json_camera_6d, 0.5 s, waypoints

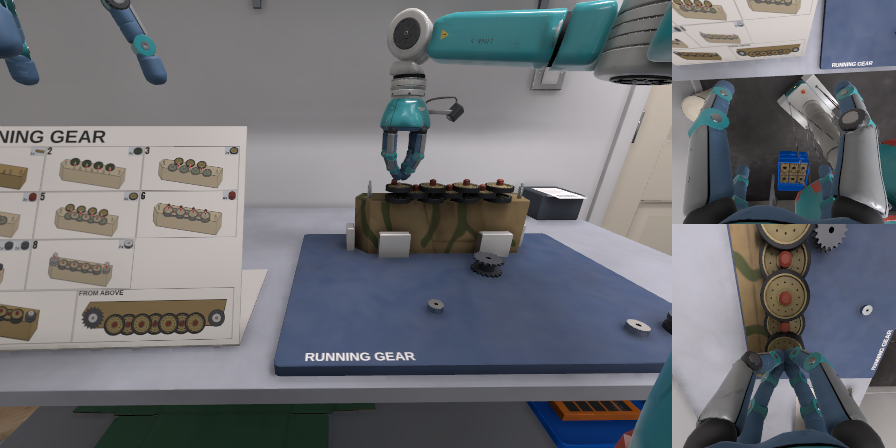R 120 -96 520, -1 94 34, -70 24 -67, 1, tips 0 -7 123, 7 0 124, 0 7 124, -7 0 123. L -193 -101 165, 0 93 36, 73 -24 64, 126, tips 0 73 123, 73 0 123, 0 -73 123, -73 0 123. Base. Head -43 21. Camera 1077, 0 -93 -36
{"right": {"position": [0.120, -0.096, 0.520], "rotation": [0.715, 0.250, -0.653, -0.699, 0.238, -0.675], "gripper": 0.001, "thumb": [0.000, -0.007, 0.123], "index": [0.007, 0.000, 0.124], "middle": [0.000, 0.007, 0.124], "ring": [-0.007, 0.000, 0.123]}, "left": {"position": [-0.193, -0.101, 0.165], "rotation": [-0.681, -0.261, 0.684, 0.732, -0.243, 0.636], "gripper": 0.126, "thumb": [0.000, 0.073, 0.123], "index": [0.073, 0.000, 0.123], "middle": [0.000, -0.073, 0.123], "ring": [-0.073, 0.000, 0.123]}, "base": [0.000, 0.000, 0.000], "head": [-0.749, 0.366]}

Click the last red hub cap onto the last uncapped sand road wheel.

{"right": {"position": [0.120, -0.102, 0.517], "rotation": [0.715, 0.251, -0.652, -0.699, 0.238, -0.675], "gripper": 0.000, "thumb": [0.000, -0.005, 0.122], "index": [0.003, 0.000, 0.121], "middle": [0.000, 0.003, 0.121], "ring": [-0.003, 0.000, 0.121]}, "left": {"position": [-0.193, -0.101, 0.165], "rotation": [-0.681, -0.262, 0.684, 0.732, -0.243, 0.636], "gripper": 0.126, "thumb": [0.000, 0.073, 0.123], "index": [0.073, 0.000, 0.123], "middle": [0.000, -0.073, 0.123], "ring": [-0.073, 0.000, 0.123]}, "base": [0.000, 0.000, 0.000], "head": [-0.749, 0.366]}
